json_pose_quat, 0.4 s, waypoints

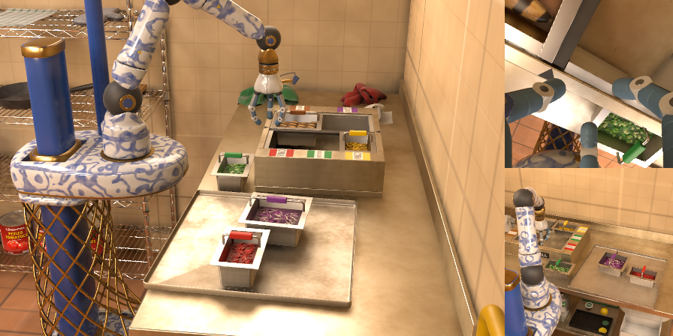R 466 165 160, 1 1 -100, 1 -100 -1, 50, tips 0 -32 146, 28 17 147, -29 17 147. Base. Camera 677 -1725 814, -13 91 -40, 99 14 -1
{"arm": {"position": [0.466, 0.165, 0.160], "rotation": [0.005, -1.000, -0.003, -0.003], "gripper": 0.050, "thumb": [0.000, -0.032, 0.146], "index": [0.028, 0.017, 0.147], "middle": [-0.029, 0.017, 0.147]}, "base": [0.000, 0.000, 0.000]}

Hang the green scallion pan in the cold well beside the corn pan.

{"arm": {"position": [0.382, 0.030, 0.136], "rotation": [0.001, -1.000, -0.003, 0.000], "thumb": [0.000, -0.033, 0.146], "index": [0.028, 0.016, 0.146], "middle": [-0.028, 0.017, 0.147]}}
